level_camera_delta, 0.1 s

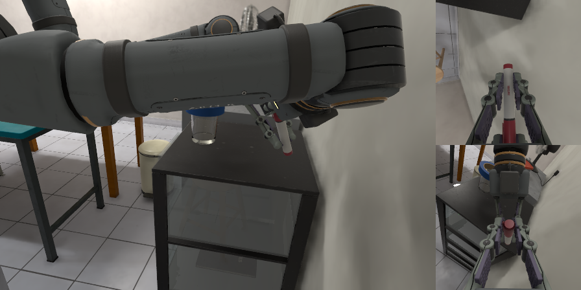R 103 116 436, -4 41 91, 85 -46 24, 19. L 132 192 479, 52 71 -47, 85 -47 24, 15. Camera 329, 2 41 91, 100 -6 0

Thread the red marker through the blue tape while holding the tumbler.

R500500500500500500482 L500500500500500500485
